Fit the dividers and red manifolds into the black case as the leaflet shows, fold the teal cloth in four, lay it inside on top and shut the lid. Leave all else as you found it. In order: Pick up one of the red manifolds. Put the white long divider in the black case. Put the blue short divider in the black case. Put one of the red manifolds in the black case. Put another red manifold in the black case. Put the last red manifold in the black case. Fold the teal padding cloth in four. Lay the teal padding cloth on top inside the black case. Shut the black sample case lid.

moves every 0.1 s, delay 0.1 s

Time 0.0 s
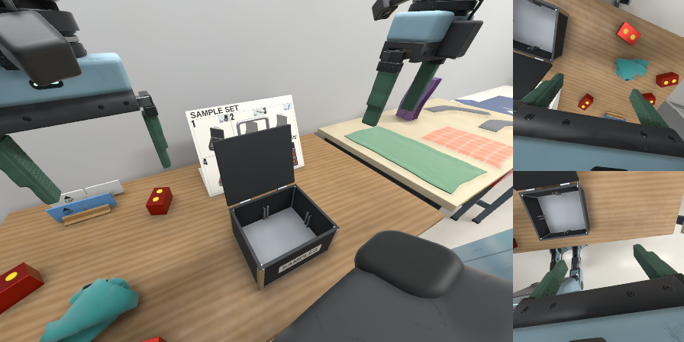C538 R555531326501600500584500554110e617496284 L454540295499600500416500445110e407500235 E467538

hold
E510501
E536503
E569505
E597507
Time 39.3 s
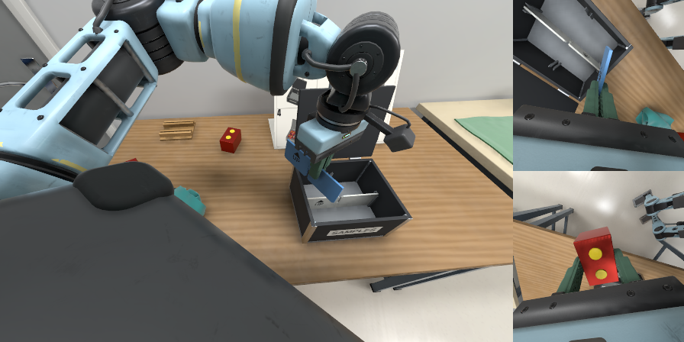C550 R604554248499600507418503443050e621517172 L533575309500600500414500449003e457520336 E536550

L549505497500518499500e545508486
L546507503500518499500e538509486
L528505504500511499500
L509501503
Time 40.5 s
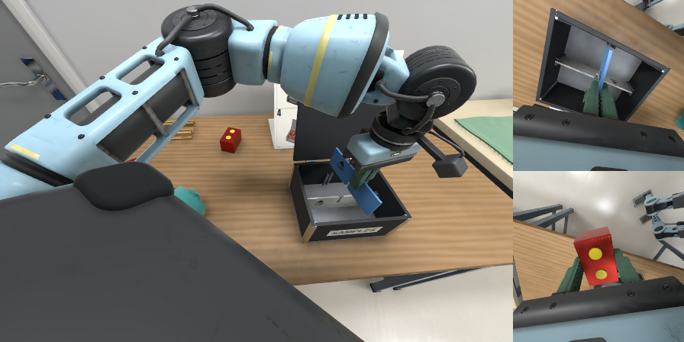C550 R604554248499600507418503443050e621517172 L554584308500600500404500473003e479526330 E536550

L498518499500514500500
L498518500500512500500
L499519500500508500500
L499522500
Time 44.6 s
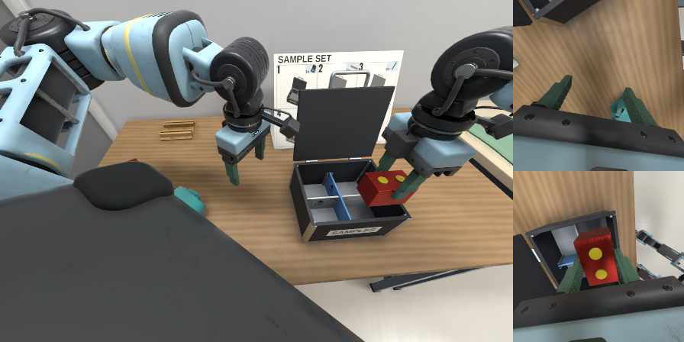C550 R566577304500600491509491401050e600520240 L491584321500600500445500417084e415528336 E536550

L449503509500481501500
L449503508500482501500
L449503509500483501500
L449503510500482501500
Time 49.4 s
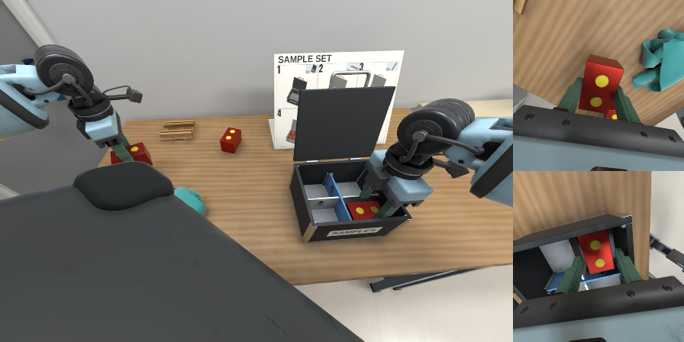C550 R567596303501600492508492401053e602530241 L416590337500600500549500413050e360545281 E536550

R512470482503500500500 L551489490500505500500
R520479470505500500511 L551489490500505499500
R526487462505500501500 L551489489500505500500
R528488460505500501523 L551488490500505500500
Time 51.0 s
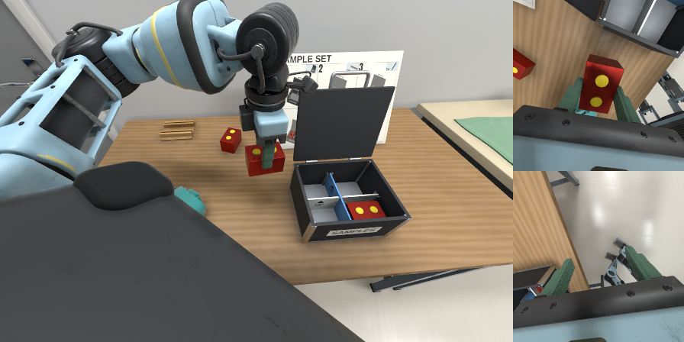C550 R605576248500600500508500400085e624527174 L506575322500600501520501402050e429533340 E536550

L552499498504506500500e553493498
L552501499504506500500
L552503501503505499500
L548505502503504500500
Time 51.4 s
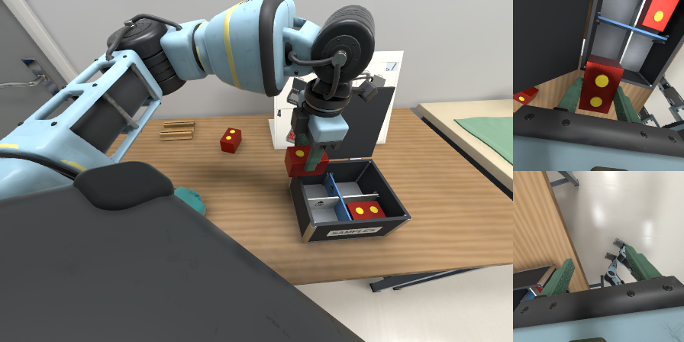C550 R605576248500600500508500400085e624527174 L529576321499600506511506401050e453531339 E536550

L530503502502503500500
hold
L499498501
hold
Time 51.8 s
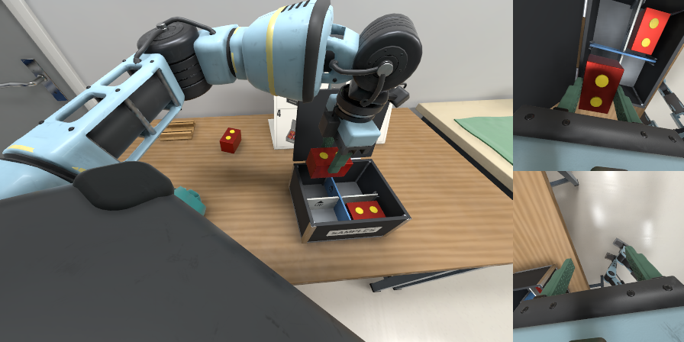C550 R605576248500600500508500400085e624527174 L540577321499600509508509401050e465531336 E536550

hold
hold
R501500499
R501500500 L500499500
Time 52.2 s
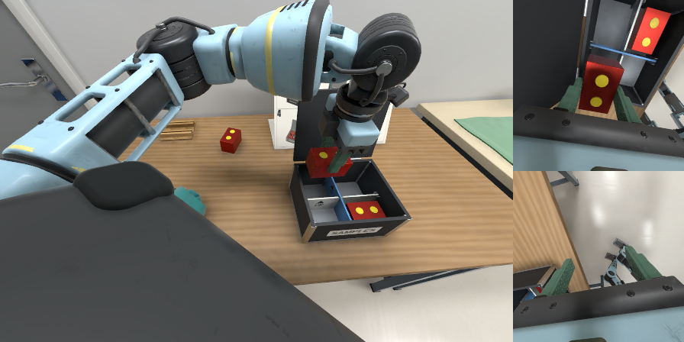C550 R605576248500600500508500400085e624527174 L540577321500600508508508401050e465531336 E536550

hold
R500501500
L500498500
L500498500
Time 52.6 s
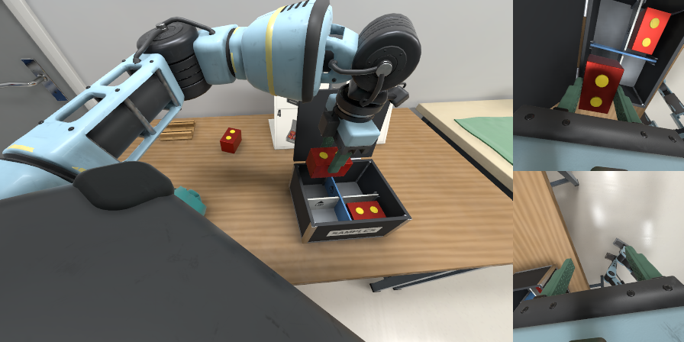C550 R605576248500600500508500400085e624527174 L540577321500600509508509401050e465531336 E536550

L499505500
L498517499
L497528499
L498534500
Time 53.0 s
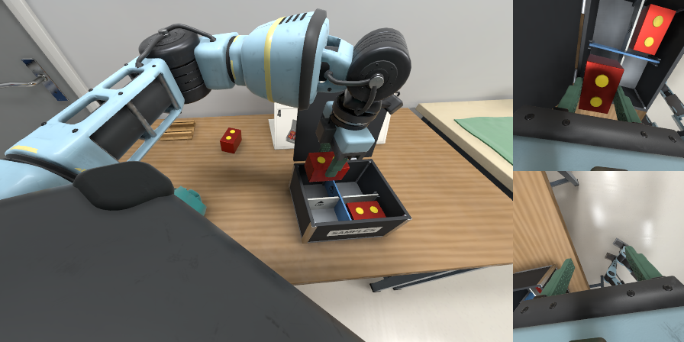C550 R605577248500600500508500400085e624527174 L540583321500600508508509401050e465533337 E536550

L499535501
L500532501
L500527500
L500523500
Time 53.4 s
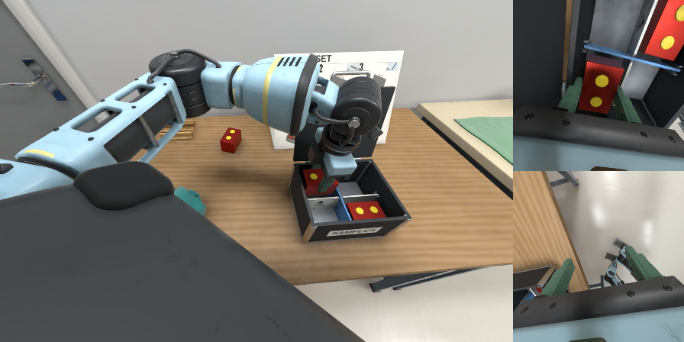C550 R605577248500600500508500400085e624527174 L539598322500600508508508401050e464541337 E536550

L500520500
L500516500e501505500
L500511500
hold
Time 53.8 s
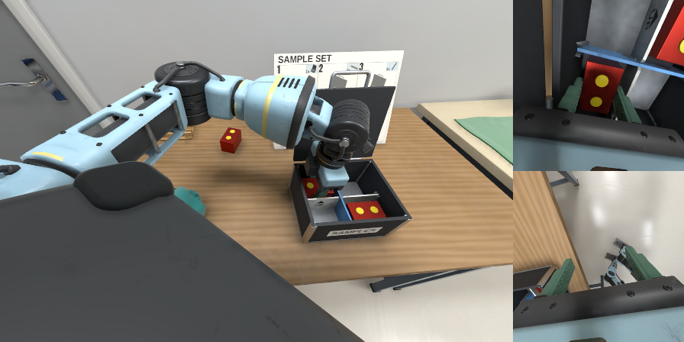C550 R605576248500600500508500400085e624527174 L539606321500600508508508401050e464545337 E536550

hold
hold
L500499500
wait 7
L500500500500500500510
L500500500500500500503
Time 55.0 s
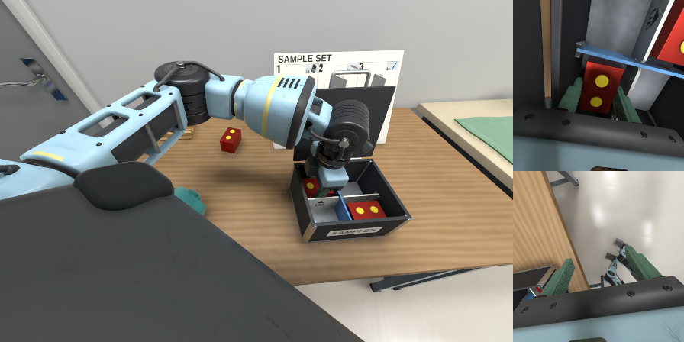C550 R605576248500600500508500400085e624527174 L539606321500600508507508401051e464545337 E536550

hold
hold
L500496500
L500481500501500500500
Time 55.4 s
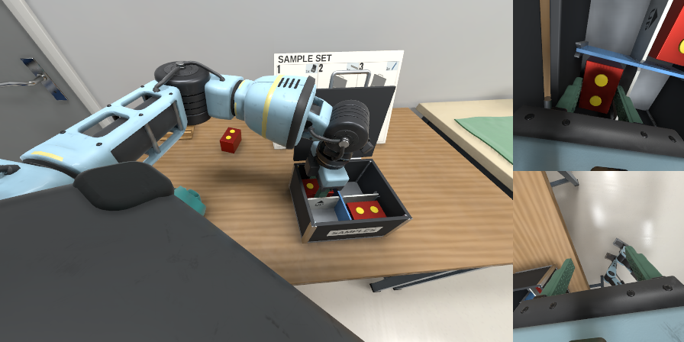C550 R605576248500600500508500400085e624527174 L539606321500600508508508401052e464545337 E536550

L499465500
L498458500
L494458499499498500500
L483460496494492499500
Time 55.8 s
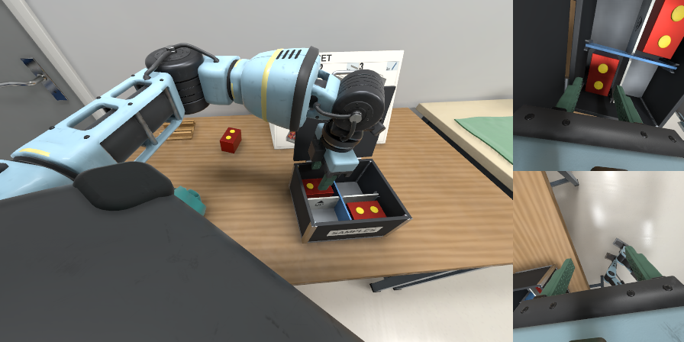C550 R605576248500600500508500400085e624527174 L539591321500600509508509401053e464539338 E536550

L471463496491485499500
L463467502494480500500
L459472510498478500532
L459480519500477500500e457488502
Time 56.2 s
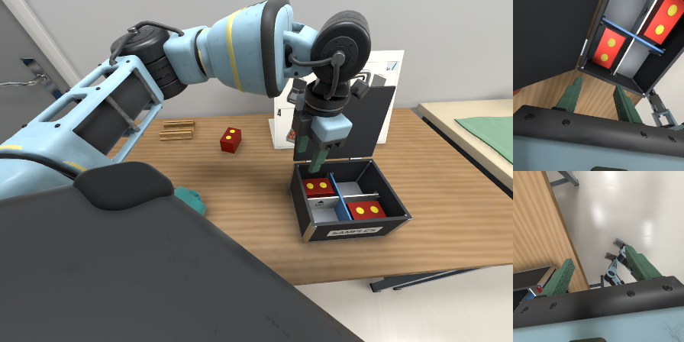C550 R605576248500600500508500400085e624527174 L526575321501600500532500405053e453533339 E536550

L459488527499476500500
L461496533499477501500
R500500500 L463503536500480501500
L466507538500481500500
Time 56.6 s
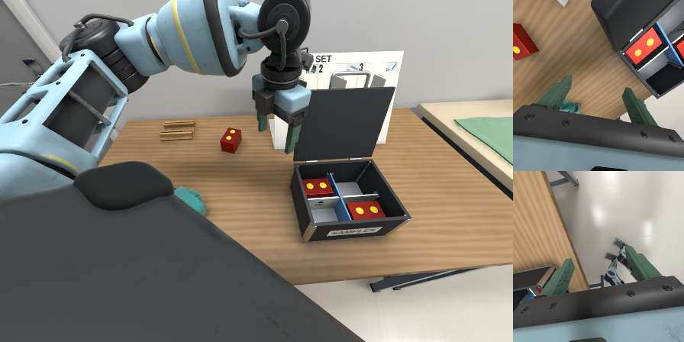C550 R605577248500600500508500400085e624527174 L508572334501600500562500422085e434531340 E536550

L468510540500482500500
L469512540500484501500
L470514540500485501500
L471516540500485500500
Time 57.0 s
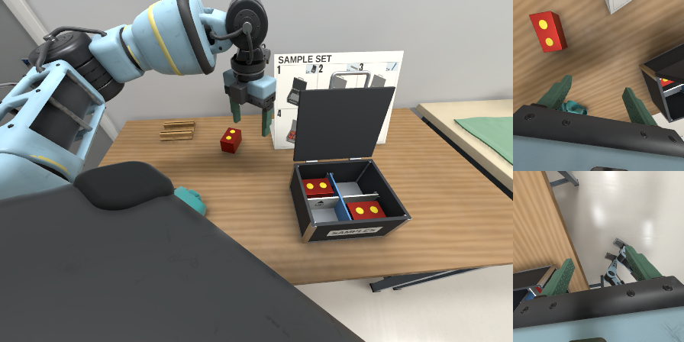C550 R605576248500600500508500400085e624527174 L494576352500600500580500440085e420535338 E536550

L472516540500485500500e483503495
L471517540500486500500e485502495
L471517540501487500500e488505496
L471518539501487500500e491507497
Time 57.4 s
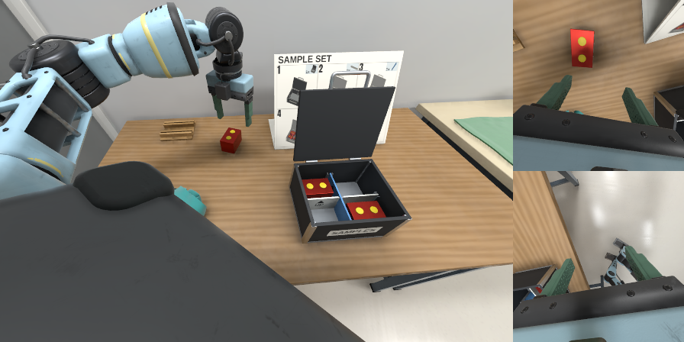C550 R605576248500600500508500400085e624527174 L481583369500600499591499460085e412537336 E536550

L474516535500489500500e496507499
L484510521500493500500
hold
hold
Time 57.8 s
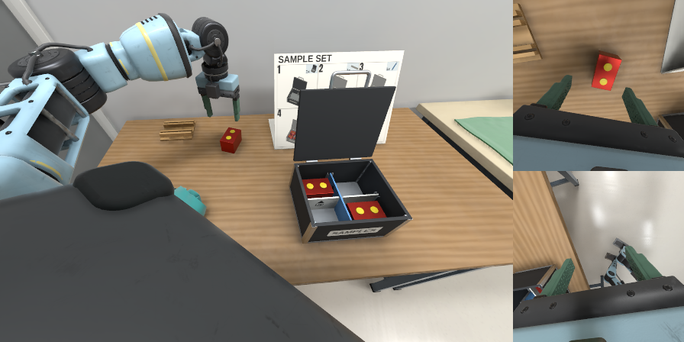C550 R605576248500600500508500400085e624527174 L472589381500600499596499472085e410540335 E536550

hold
hold
L501503500501500500492
L506517497501501500500
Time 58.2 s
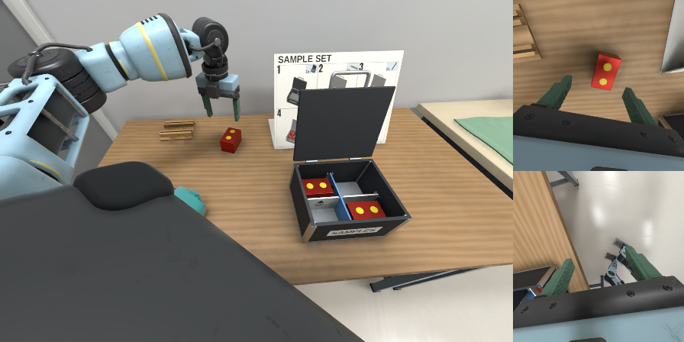C550 R605576248500600500508500400085e624527174 L472589381500600500596500472085e409540335 E536550

L510532495500502500490
L509536495
L506533497
L503528499
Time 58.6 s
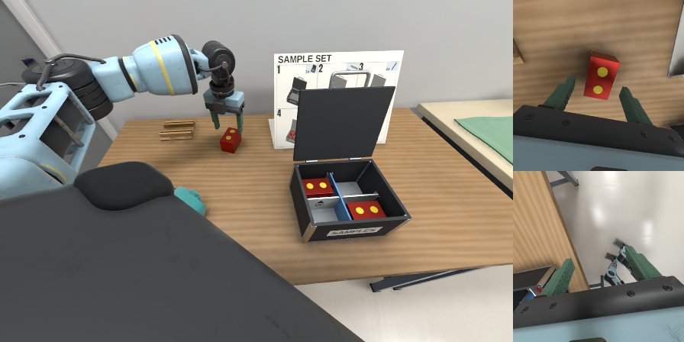C550 R605576248500600500508500400085e624527174 L475600379500600500596500470074e411544335 E536550

L501523500
L500513500
hold
hold
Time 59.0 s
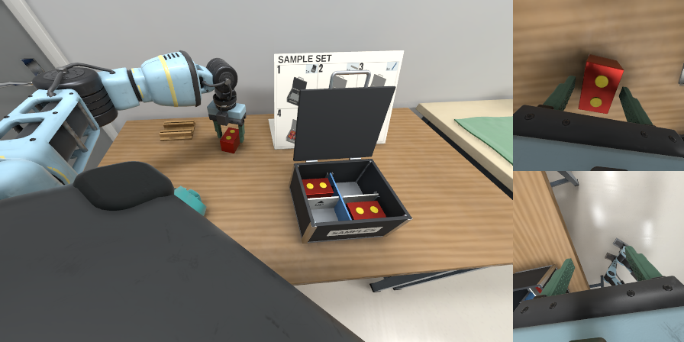C550 R605576248500600500508500400085e624527174 L476610379500600500596500470074e411547336 E536550

L500500500500500500460
L500500500500500501460
L500500500500500501460
L500500500500500500460
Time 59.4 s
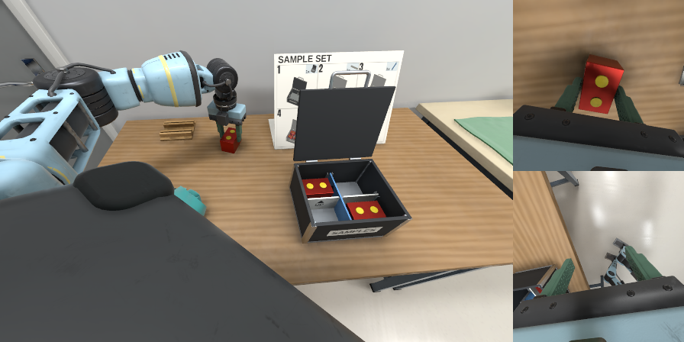C550 R605576248500600500508500400085e624527174 L476610379500600500595500470050e412547336 E536550

L500500500500500499490
L500500500500500500490
L500500500500500500490
hold
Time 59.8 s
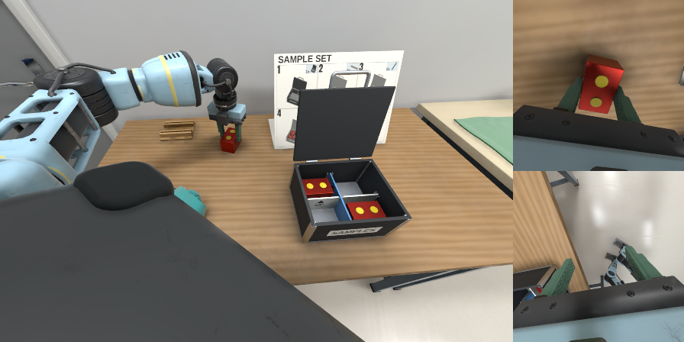C550 R605576248500600500508500400085e624527174 L476610379500600500595500470050e412547336 E536550

hold
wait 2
L500477499
L501456497500501500500
L506451489501503499500e497481499
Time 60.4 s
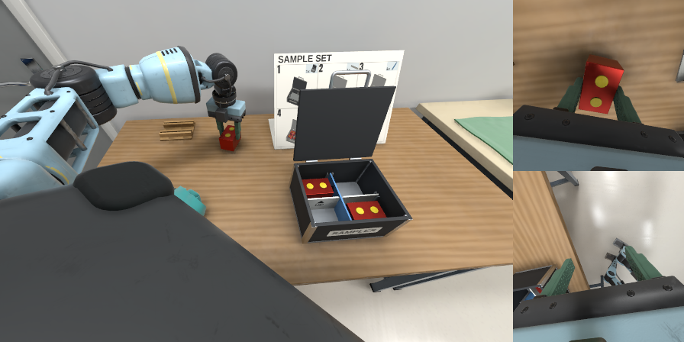C550 R605576248500600500508500400085e624527173 L476604378500600500595500470050e411546335 E536550

L510460478501505500500
L516469466500507500500
L520477458500508500500
L522481454500510500500
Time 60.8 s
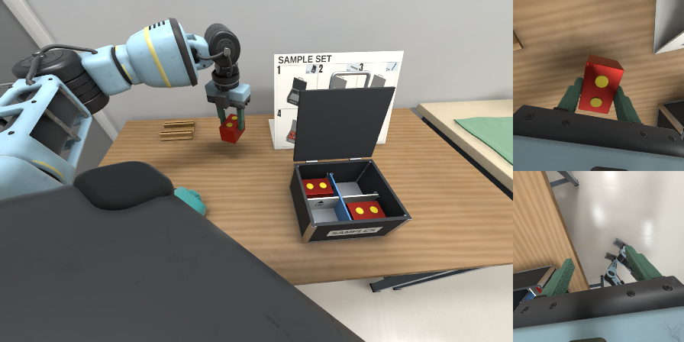C550 R605577248500600500508500400085e624527174 L481589367500600501593500462050e410540335 E536550

L523480454500512500500
L524480455500513500500
L524480456499513500500e518488505
L526480456499514500500e523488506
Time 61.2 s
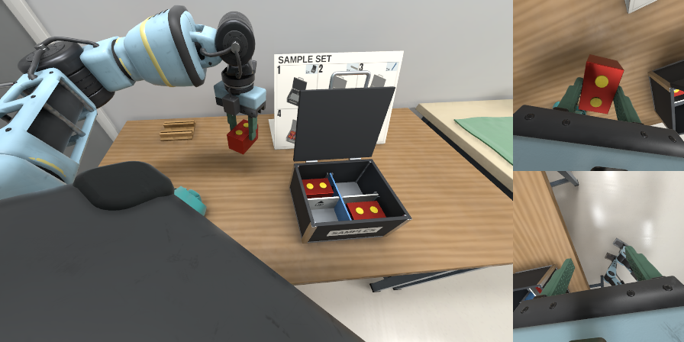C550 R605576248500600500508500400085e624527174 L490582350500600501586500448050e414538336 E536550

L528480457500516500500e527487506
L532481460500518500500
L536483464500520500500
L541487470500521500500
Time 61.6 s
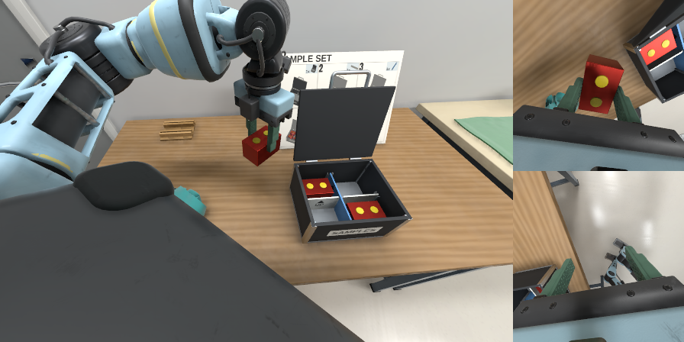C550 R605576248500600500508500400085e624527174 L504572329500600501568501427050e426532339 E536550

L546490477500521500500
L550496485500521500500
L552501492501520500500e552496494
L553505498503517500500e550498491
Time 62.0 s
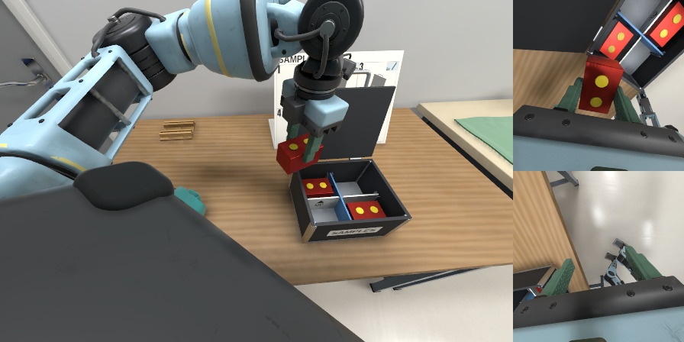C550 R605576248500600500508500400085e624527174 L525570320500600501541501409050e448529339 E536550

L553507502504515500500e548500488
L553509504504514500500e547502485
L553511505503513500500e548501481
L552514506503511501500
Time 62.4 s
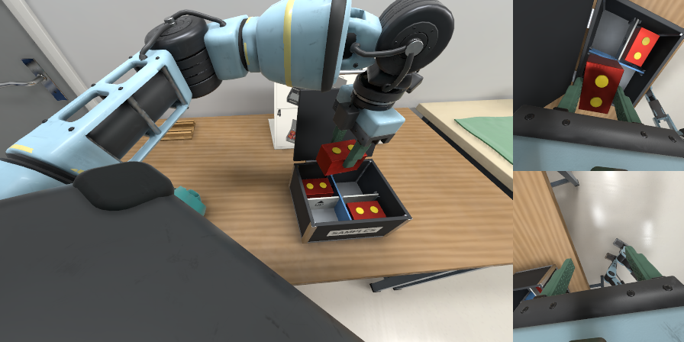C550 R605576248500600500508500400085e624527174 L548574321499600506519506402050e470529334 E536550

L549512507503510500500
L529507505502506500500
L509501502
hold
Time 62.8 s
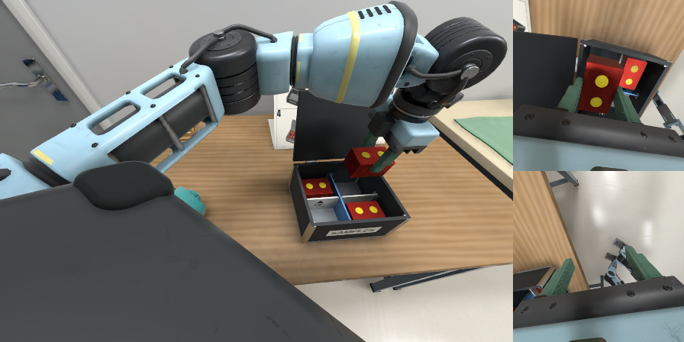C550 R605577248500600500508500400085e624527174 L564578323499600509507509401050e487531325 E536550

L499499501
L500501501
L500512502500500499500
L499524502
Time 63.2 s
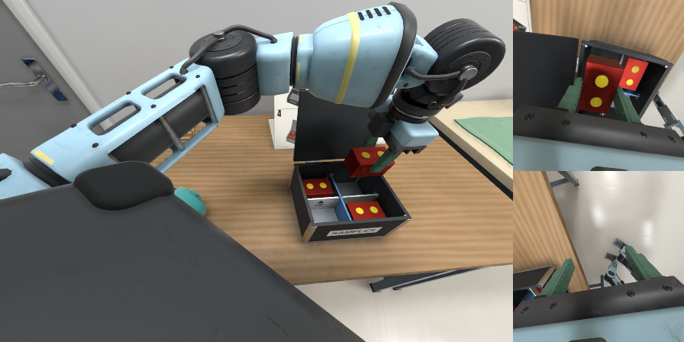C550 R605577248500600500508500400085e624527174 L565579323499600509508509401050e488531325 E536550

L499532502
L500533501499499500500
L500531501
L500528501
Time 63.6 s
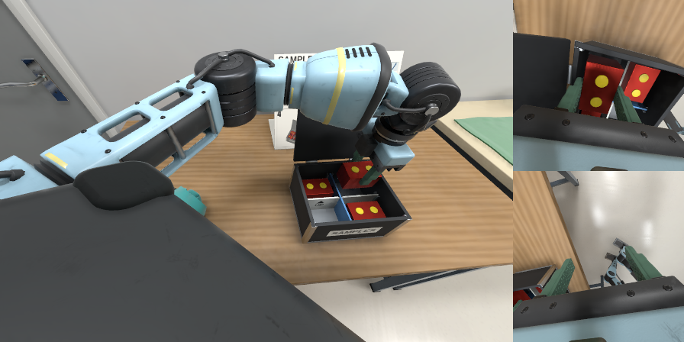C550 R605577248500600500508500400085e624527174 L564592324500600509508509401050e487538327 E536550

L500524500
L500520500
L500524499
L500528499
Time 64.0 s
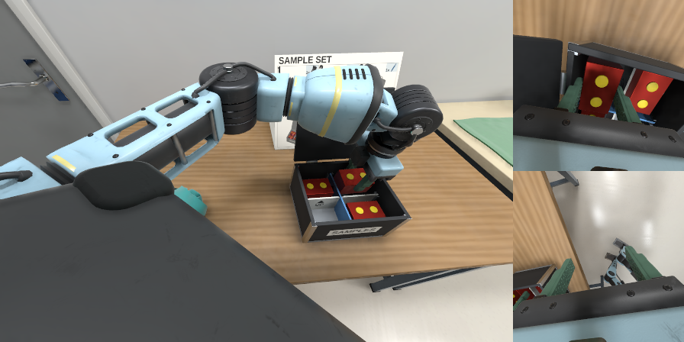C550 R605577248500600500508500400085e625527175 L565600325500599512508512401050e488543327 E536550

R502501503500500500500 L499529498
L499529498
hold
hold
L500519498
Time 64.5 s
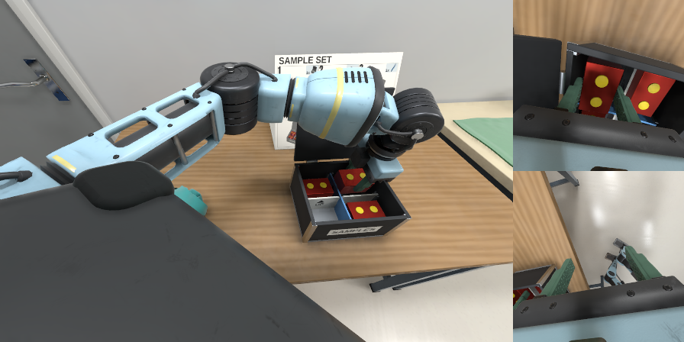C550 R605577249500600500508500400085e625527175 L565600326500599515508515401050e489542327 E536550

L500510497
L499501496
L500494496
L500493497
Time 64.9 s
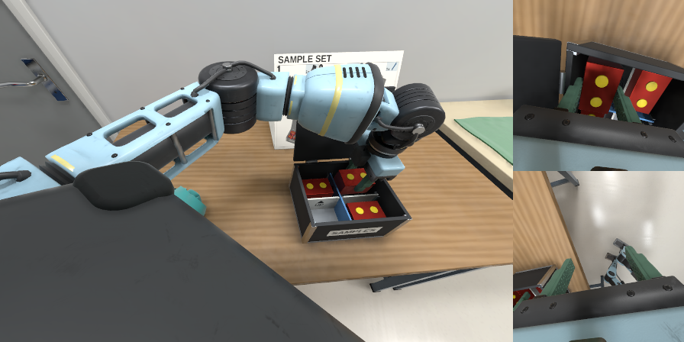C550 R605576248500600500508500400085e624527174 L564599324500600510508510401050e487542327 E536550

hold
hold
hold
hold
L500501499
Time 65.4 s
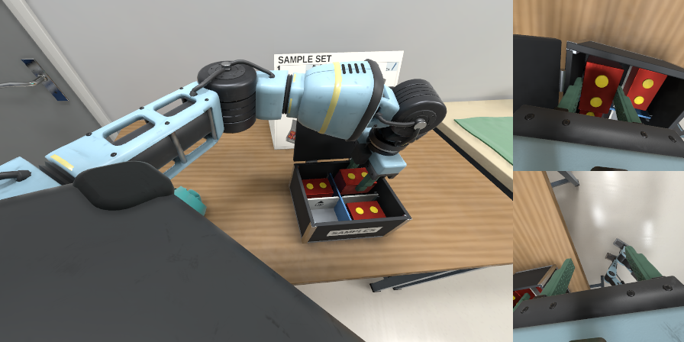C550 R605576248500600500508500400085e624527174 L564598324500600508508508401050e487542327 E536550

L500503499
L500505499
L500504500
L499504500501500500500
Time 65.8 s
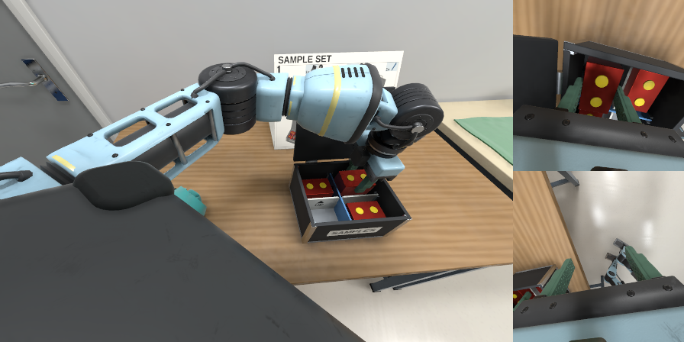C550 R605576248500600500508500400085e624527174 L564600323500600508508508401050e487543327 E536550

L499504500
L500505500
L500505500
L500505500
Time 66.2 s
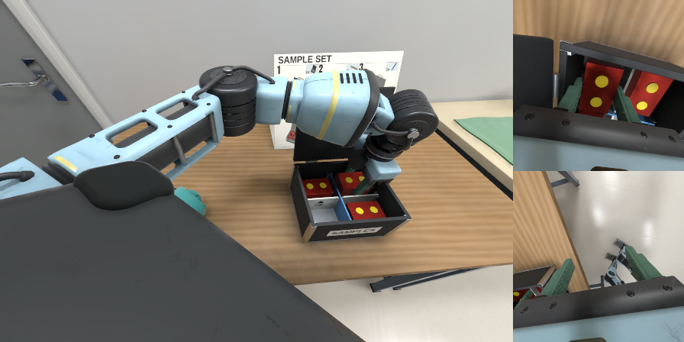C550 R605576248500600500508500400085e624527174 L564603323500600509508509401050e487544327 E536550

L500504500
L500504500
L500505500
L500505500
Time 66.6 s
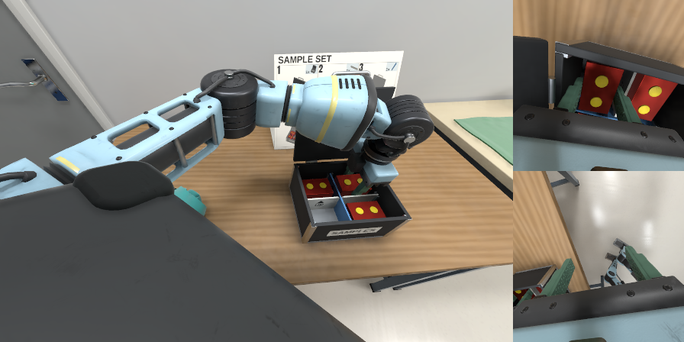C550 R605576248500600500508500400085e624527174 L564605324500600509508509401050e487545327 E536550

L500504499
L500503499
L500502500
L500502500500500500500
